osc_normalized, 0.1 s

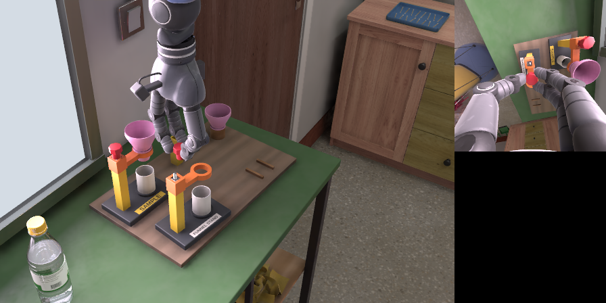R 634 -395 228, 0 -1 -100, 62 -78 1, 12, tips 0 -18 176, 15 17 178, -15 16 178. Base. Camera 552 358 804, 0 -79 -62, -100 -1 2

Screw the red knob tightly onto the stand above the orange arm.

[0.012, 0.021, -0.031, 0.000, 0.000, 0.023, 1.00, 0.000, 0.000, 0.000, 0.000, 0.000, 0.000, 0.000, 0.000, 0.000, 0.000, 0.000, 0.000]
